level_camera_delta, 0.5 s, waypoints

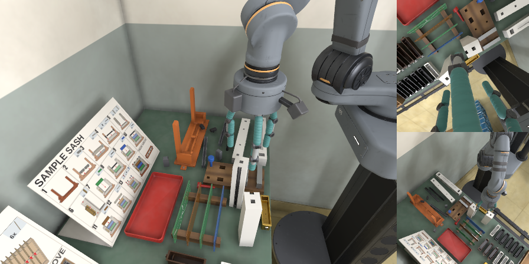R 113 401 411, 0 100 0, 5 0 100, 88. Base. Camera 1468, -2 64 77, 100 3 0

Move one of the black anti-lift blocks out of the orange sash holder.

R452593675501481501453 B500500500
